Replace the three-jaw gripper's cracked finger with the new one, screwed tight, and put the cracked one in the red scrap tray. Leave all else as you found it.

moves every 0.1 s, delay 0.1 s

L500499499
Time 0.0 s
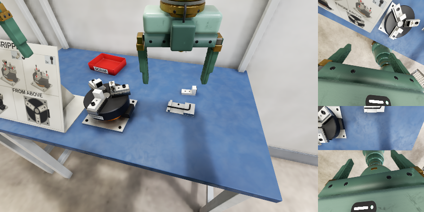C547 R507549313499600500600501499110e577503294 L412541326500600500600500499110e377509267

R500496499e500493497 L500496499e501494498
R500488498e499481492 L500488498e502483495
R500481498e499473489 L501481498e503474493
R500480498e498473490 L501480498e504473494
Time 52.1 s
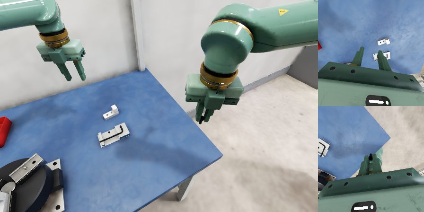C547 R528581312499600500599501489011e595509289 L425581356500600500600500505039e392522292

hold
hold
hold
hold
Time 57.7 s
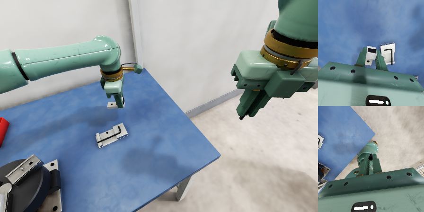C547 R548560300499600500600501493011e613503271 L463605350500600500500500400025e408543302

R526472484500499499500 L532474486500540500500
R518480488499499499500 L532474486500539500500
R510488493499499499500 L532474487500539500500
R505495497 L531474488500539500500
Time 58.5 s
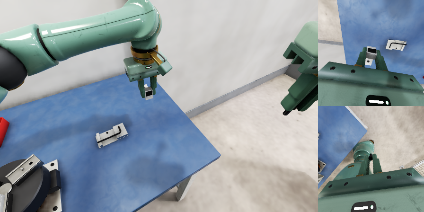C547 R558549294500600500600500494011e621502258 L491582339500600500406500467025e426536307

L522482491500529500500
L515487493501520500500
L509492495501511500500
L504496497500505500500
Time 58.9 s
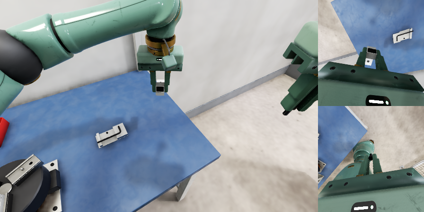C547 R558549294500600500600500494011e621502258 L500575335500600500400500505025e434533308

hold
L500500500
hold
hold
B498504505
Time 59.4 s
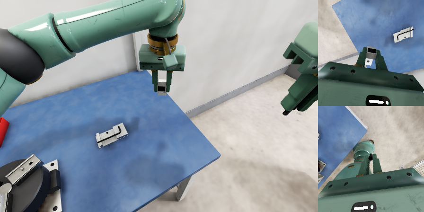C547 R558549294500600500600500494011e621502258 L501575335500600500400500508025e436533308

B495511513
B492518522
L496498499500500499500 B488525531
B484532539
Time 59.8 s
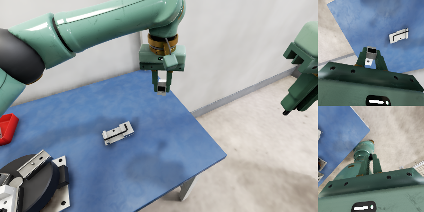C547 R558549294499600500600501494011e620502258 L500575335499600500400499508025e435533308

B482537545
B480541550
B478545554
B477547556
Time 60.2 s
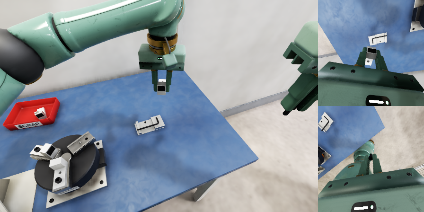C547 R558549294500600500600500494011e621502258 L500575335500600500400500508025e435533308

B476547557
B476546556
B478544554
B480541551
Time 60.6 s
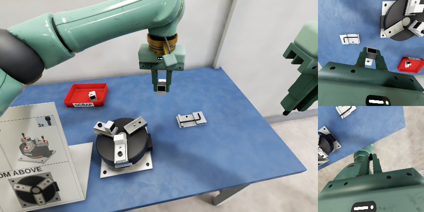C547 R558549294500600500600500494011e621502258 L501575335500600500400500508025e436533308

B482537545
B485532537
B488525530
B491518522
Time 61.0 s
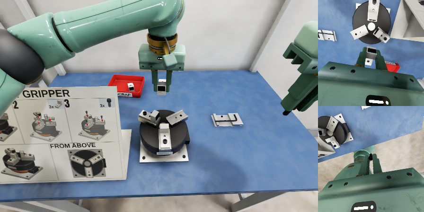C547 R558549294500600500600500494011e622502258 L501575335500600500400500508025e436533308

R502500500 L502500500 B495510512
hold
hold
hold
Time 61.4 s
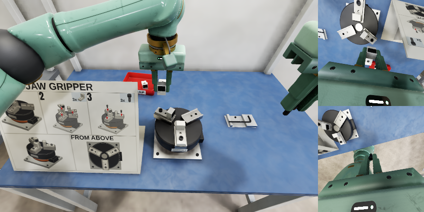C547 R558549294500600500600500494011e621502258 L501575335500600500400500508025e436533308

hold
hold
hold
hold
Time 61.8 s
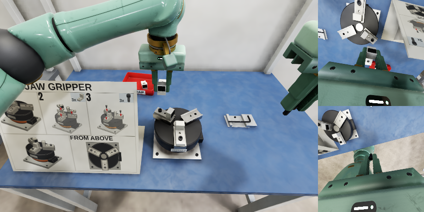C547 R558549294500600500600500494011e621502258 L501575335500600500400500508025e436533308

L503499499500503500500
L506499497500508500500
L511500495500515500500
L517501493500522500500
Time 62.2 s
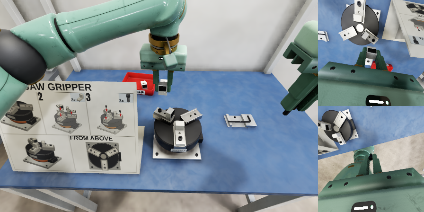C547 R558549294500600500600500494011e621502258 L502575335500600500401500513025e437533308

L522501492501528500500
L526500491501533500500
L526500490500535500500
L525501490500533500500
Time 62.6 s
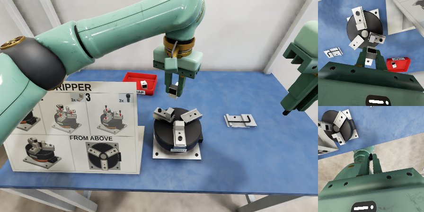C547 R558549294500600500600500494011e621502258 L511575331500600500415500553025e446537308

L521501492501528499500
L517501494501522499500
L511501496500514500500
L505501497500507500500
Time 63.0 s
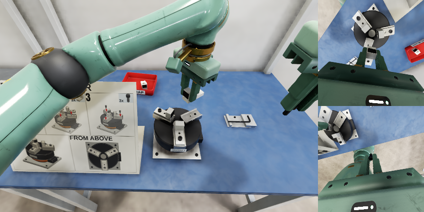C547 R558549294500600500600500494011e621502258 L521576328500600500446500584025e455541306

L502501498500503500500
L500500500500501500500
L500500500
hold
